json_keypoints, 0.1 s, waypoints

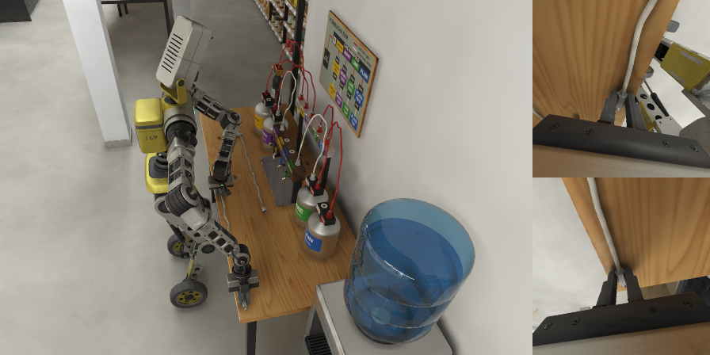R 203 -669 17, 0 -29 -96, 100 1 0, 16. L 197 -80 17, 0 29 -96, -100 0 0, 16. Base. Camera 65 -1419 1321, 19 72 -67, 97 -22 4
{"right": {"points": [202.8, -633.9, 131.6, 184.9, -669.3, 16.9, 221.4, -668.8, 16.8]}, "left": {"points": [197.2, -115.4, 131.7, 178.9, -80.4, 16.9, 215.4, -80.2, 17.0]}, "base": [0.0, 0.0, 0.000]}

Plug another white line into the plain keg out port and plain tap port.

{"right": {"points": [210.2, -628.4, 169.6, 204.8, -658.5, 53.1, 225.3, -659.3, 54.1]}, "left": {"points": [208.7, -109.4, 168.1, 198.7, -75.0, 53.1, 219.0, -74.9, 53.1]}, "base": [0.2, 0.0, 0.000]}
